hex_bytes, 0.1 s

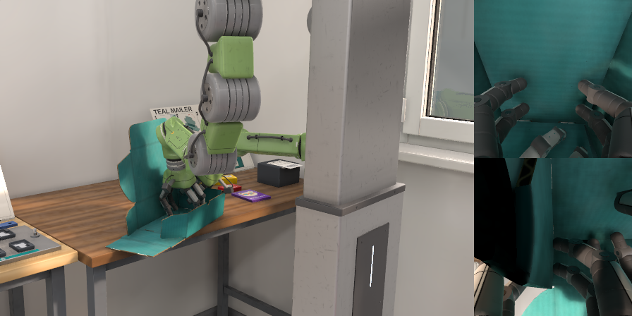R -143 479 1663, -61 74 28, -41 1 -91, 8, tips 18 -17 145, 18 7 144, -18 6 144, -18 -17 145. L -148 501 1581, 10 97 23, -92 1 38, 63, tips 18 39 147, 18 -40 146, -18 -40 147, -18 39 147. Base. Camera 1324, 0 21 98, 100 -2 0

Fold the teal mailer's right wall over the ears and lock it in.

8147FE7FB7FF7D47FFFFF80080080080080080080080080080080080080080080080080080087C800800800800800800800800800800800800800800800
